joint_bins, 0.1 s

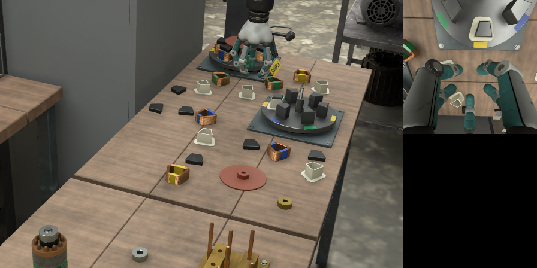R joints 9 39 100 -1 41 -45, 601 -84 987, 0 -1 -100, 81 59 -1, 52, tips 0 -34 147, 32 -11 146, 20 28 146, -20 28 147, -32 -11 147. Torso joints 804. Base. Camera 219 1644 1707, 26 -84 -47, -94 -32 6

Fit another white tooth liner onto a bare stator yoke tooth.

129 140 110 128 134 127 85 128 128 128 128 128 128 128 128 128 128 128 128 128 128 128 128 128 128 128
